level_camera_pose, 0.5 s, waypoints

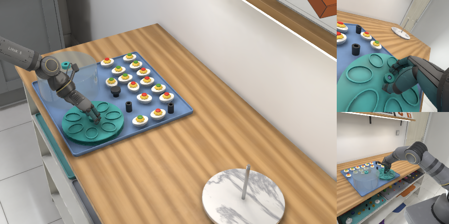R -249 978 1152, 21 96 21, 70 0 -71, 35, tips 13 15 104, 20 63 105, 5 63 105. Base. Camera 1021, 0 64 77, 100 0 0
R438745538521596521570500429035t500500500i500500500m500500500 B500500500

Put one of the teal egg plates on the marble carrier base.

R438745538521596521570500429019t500507500i500490500m500491500
